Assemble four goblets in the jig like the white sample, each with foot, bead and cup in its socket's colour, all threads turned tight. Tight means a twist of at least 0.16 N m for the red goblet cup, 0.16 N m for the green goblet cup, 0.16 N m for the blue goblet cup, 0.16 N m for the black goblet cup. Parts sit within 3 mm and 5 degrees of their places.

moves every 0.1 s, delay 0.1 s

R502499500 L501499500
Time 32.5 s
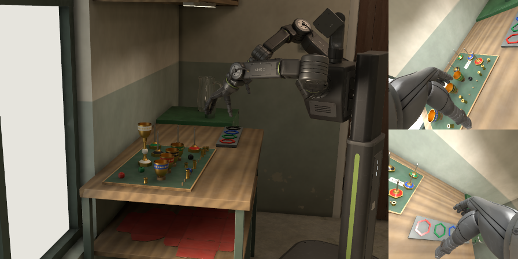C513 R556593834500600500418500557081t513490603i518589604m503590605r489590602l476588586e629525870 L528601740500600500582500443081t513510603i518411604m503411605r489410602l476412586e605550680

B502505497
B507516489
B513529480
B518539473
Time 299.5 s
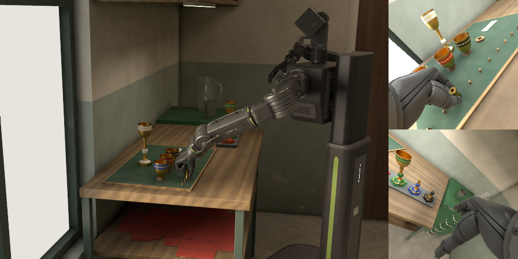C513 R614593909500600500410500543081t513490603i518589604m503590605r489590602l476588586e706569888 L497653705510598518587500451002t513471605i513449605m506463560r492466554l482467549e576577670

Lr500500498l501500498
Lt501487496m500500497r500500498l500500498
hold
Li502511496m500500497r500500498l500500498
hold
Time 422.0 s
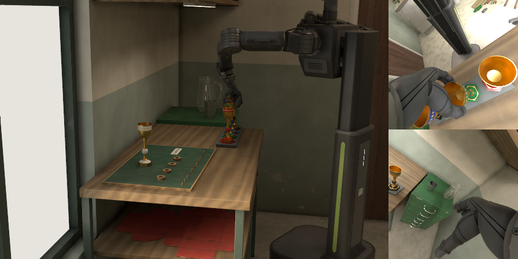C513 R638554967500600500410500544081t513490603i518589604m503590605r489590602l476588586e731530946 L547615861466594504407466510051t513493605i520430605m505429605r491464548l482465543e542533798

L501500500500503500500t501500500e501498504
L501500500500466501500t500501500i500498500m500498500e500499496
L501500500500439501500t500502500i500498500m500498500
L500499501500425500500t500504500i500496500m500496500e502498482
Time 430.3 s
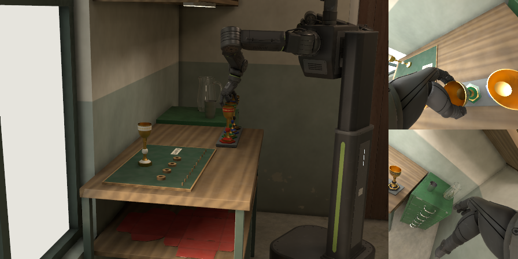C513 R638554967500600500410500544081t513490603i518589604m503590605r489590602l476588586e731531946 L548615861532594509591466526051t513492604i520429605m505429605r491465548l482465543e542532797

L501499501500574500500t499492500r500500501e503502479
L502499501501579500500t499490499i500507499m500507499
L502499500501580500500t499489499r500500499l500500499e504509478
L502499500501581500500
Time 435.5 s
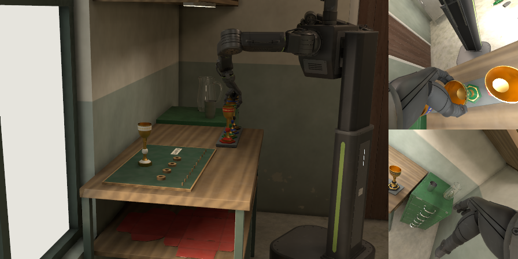C513 R638554967500600500410500544081t513490603i518589604m503590605r489590602l476588586e731531946 L548615861467594494408466482050t516491605i519429605m504429605r492464547l482465543e542534795

Lt495482497i500511499m501509498
L500500499t495480496i500512499m501511498
Lt494480496i501513499
Li501512499
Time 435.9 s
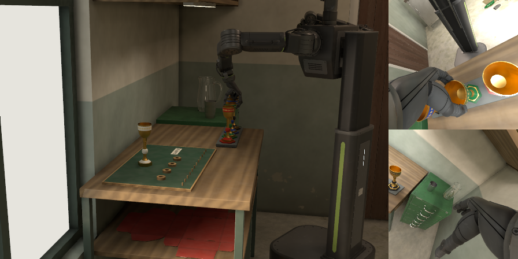C513 R638554967500600500410500543081t513490603i518589604m503590605r489590602l476588586e731531946 L548615861467594496407467488049t516490605i519429605m505429605r492464547l482465543e542535796

L500499498499507501500t493481497
L500499498499515501500t493482497i500511499m501510498
L500499498500517501500t493483497
L500500498500513501500t493484498i500510500m501509499
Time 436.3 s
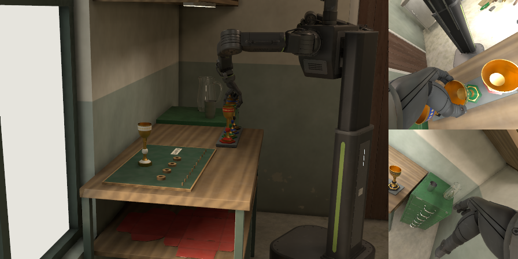C513 R638554967500600500410500544081t513490603i518589604m503590605r489590602l476588586e731531946 L548615861467594498406466495049t514490605i520429605m505429605r492464547l482465543e542535796

Lt493485498
hold
Lt494482497i501511499m500510498
Lt494480496i501512498m500511498
L500499499t496487498i500508499m500507499
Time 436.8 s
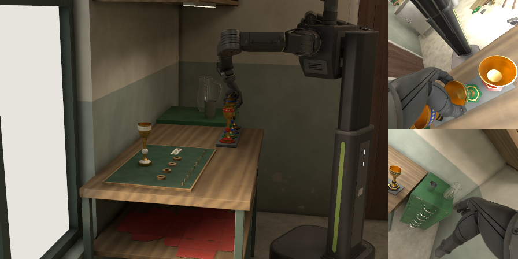C513 R638554967500600500410500543081t513490603i518589604m503590605r489590602l476588586e731531946 L548615861466594501406466502050t514491605i519429606m505429605r492464547l482465543e542535797

L500499499499499501500t499497500i500502500m500501500
L500499500499498501500t500501500i500499501m500499500
L500499500500497501500t500502500i500499501m500499500e500498505
L500497500500494500500t500502500i500498500m500498500e500496501
L501490499500487500500t500502500i500498500m500498500
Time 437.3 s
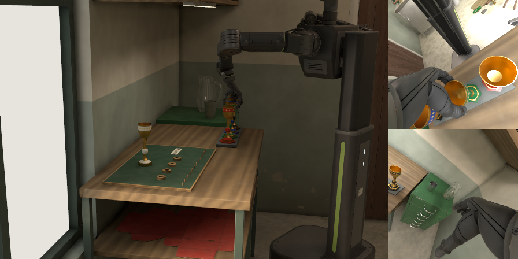C513 R638554967500600500410500543081t513490603i518589604m503590605r489590602l476588586e731531946 L547615861466594500406466500053t514493605i520427606m505427605r492464547l482465543e542535797

L501482500500475500500t500507500i500493500m501493500r500500501l500500501
L500474501500457500500t499508500i500493500m500493500r500500503l500502504
L500472502500443500500i500496500m500495500r500502505l500501503e503486482
L500474505500437500500r500501503l501502504e503485484
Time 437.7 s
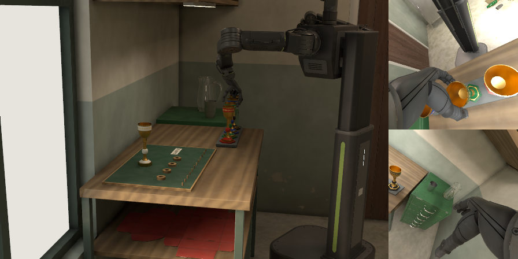C513 R638554967500600500410500543081t513490603i518589604m503590605r489590602l476588586e731531946 L547611861467594492408466479066t514499605i520420606m505421605r492464549l482465544e542532794

L501479509500437500500r500502503l501501503e503484488
L502486516501435500500r500501503e502486499
L503491523501432500500
L504495528501429500500r500500502l500500501
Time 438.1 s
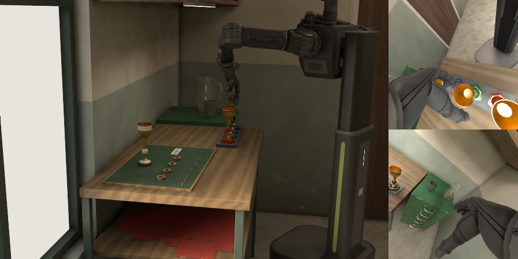C513 R638554967500600500410500544081t513490603i518589604m503590605r489590602l476588586e731531946 L548603863479594472443465426070t513502605i520419606m505419605r492466553l482467549e543528790

L504497531501427499500l500500501
L505499532501425500500
L504500532501425500500e499492537
L504501531501426501500e500494541
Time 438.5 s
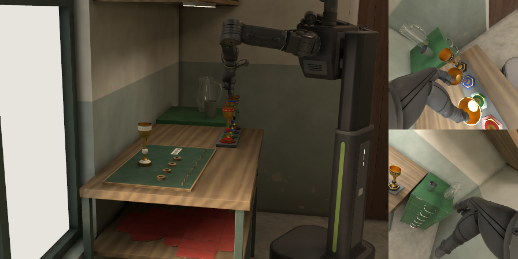C513 R638554967500600500410500543081t513490603i518589604m503590605r489590602l476588586e730531946 L550602872505594465512465407070t513502605i520419606m505419605r492466555l482467550e543524797

L503503528501428501500e501497542
L503508521501433501500e502502539
L502513514501437501500t500496500i500502500m500504500e502507533
L501521506501442501500i500503500e502513529
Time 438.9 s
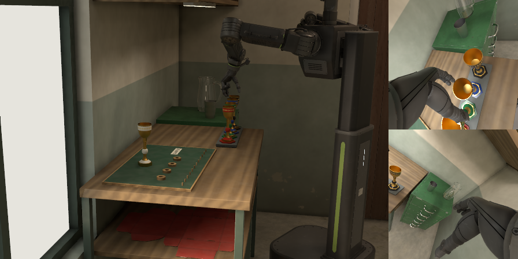C513 R638554967500600500410500544081t513490603i518589604m503590605r489590602l476588586e731531946 L551603882528594479575465444070t513502605i520419606m505419605r492466555l482467550e543523809

L500526502501450501500t500495500i500506500m500507500e502515525
L500526499500467501500t500495500i500509500e501515517
L501522499500482500500t500495500i500503500m500499500
Lt500496500i500502500
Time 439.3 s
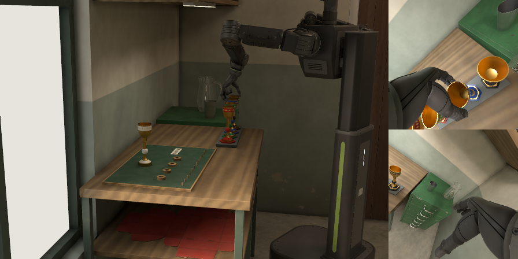C513 R638554967500600500410500544081t513490603i518589604m503590605r489590602l476588586e731531946 L552610884534594497594466493058t513496605i520426606m505425605r492466555l482467550e544527817

Lt500496500i500500499m500503500
L500502498t500484499i500507500m500511499r500500498l500500499
Lt502472495i499514499m500517497l500500498
L500500498t502470494i499516499m500516497r500500497l501500498
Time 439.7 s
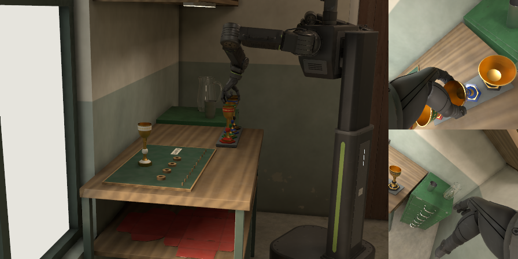C513 R638554967500600500410500544081t513490603i518589604m503590605r489590602l476588586e731531946 L552614885535594499594465499052t513491605i520427605m505427605r492466555l482467550e544529818

Lt502474494m500516497l501500498
Lt501480496i499512499m500513498r500500498l501500498
L500500499500500500500t501486498i499509499m500510498r500500498l500500498
Lt501490499i499507500m500508499r500500498l500500498
L500500498t501493500i499504500m500506500r500500498l500500498
L500500498t501495500i499503500m500504500r500499498l500499498
Lt501496500m500503500l500499499
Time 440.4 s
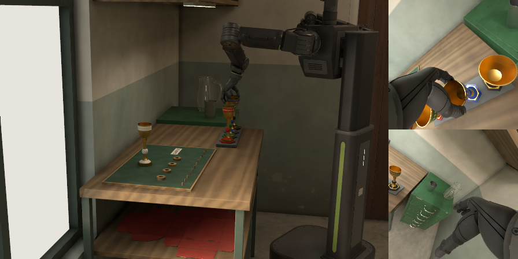C513 R638554967500600500410500543081t513490603i518589604m503590605r489590602l476588586e731531946 L552614884534594499594466498050t513491604i520428605m505428605r492467550l482467545e544529819

Lt500494500r500499500l500499500
Lt500491500i499504500m500505500
L500500499500501500500t501488499i499505500m500506499r499499500
L500500499500518500500r499499499l500499499
L501500500500541500500
L501500500500562499500t500491499i500505500r500499498e498496487
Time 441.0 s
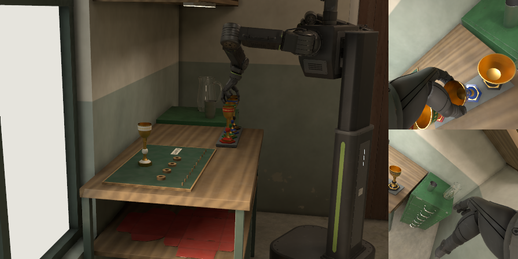C513 R638554967500600500410500543081t513490603i518589604m503590605r489590602l476588586e731531946 L552614884534594496594466490050t514491605i519428605m505429605r491465548l482465544e544529818

L502500500500574499500t499492500m501505500l500500499
L502500500501579499500t499493500i500504500m501504500
L502500500501580500500e499497491
L502500499501580500500t499491499r500500501l501500501
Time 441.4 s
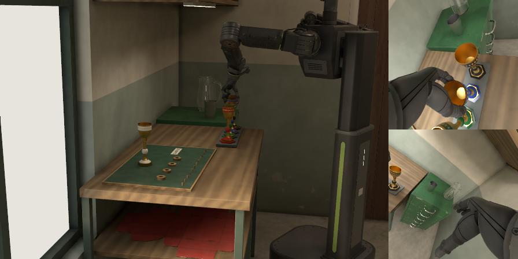C513 R638554967500600500410500543081t513490603i518589604m503590605r489590602l476588586e731531946 L552614884522594473559465427051t514492605i520428605m505428605r491464547l481465543e543528814

L502500499501580500500t499489499i499505500m500505499
L503500498500580500500
L502500498500581500500t499491499r500500499l500500499
L502500497500581499500i500505500
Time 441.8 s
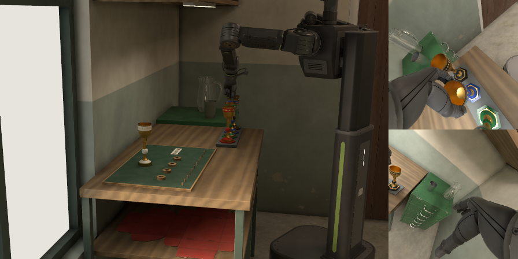C513 R638554967500600500410500544081t513490603i518589604m503590605r489590602l476588586e731531946 L552614884493594466482465408051t513491604i519428605m505428605r491464548l482465544e543529812

L502500497500581499500t499492500m501505500e501519511
L502500497500581499500
L501500497500581500500t499493500r500500501l500500501e503510520
L501500497500581500500t500491499
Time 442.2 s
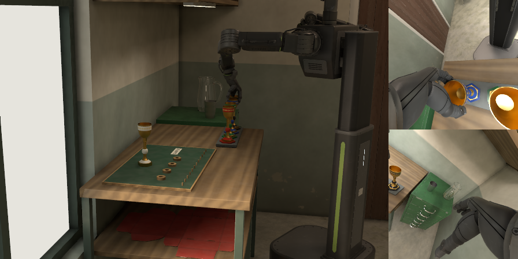C513 R638554967500600500410500544081t513490603i518589604m503590605r489590602l476588586e731531946 L551614884470594483418465455051t513491605i520428605m505428605r492464547l482465543e543535815

L500500497500581500500t500489499i499506500m500506499e505499525
L500500497500581500500r500499499e507490527
L499500497500580500500t500491499i499505500l500500499e508481529
L499500497500564500500t500496500i500502500m501502500r500500499
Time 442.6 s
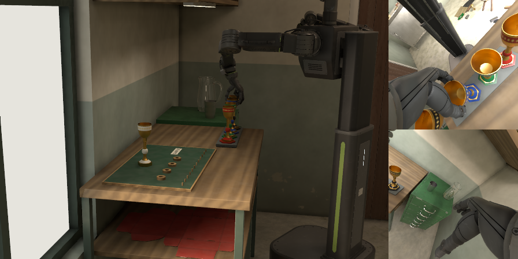C513 R638554967500600500410500543081t513490603i518589604m503590605r489590602l476588586e730531946 L551614884467594510410466525050t513491605i520428605m505428605r492464548l482465544e544536821

L499500498499541500500t499500500i500499500m500499500r500501501l500500501
L500500498499503501500t500501500m500498500l500500501
L500500499500466501500t500501500i500498500m500498500e499499497
L501500500500439501500t500502500i500497500m500497500
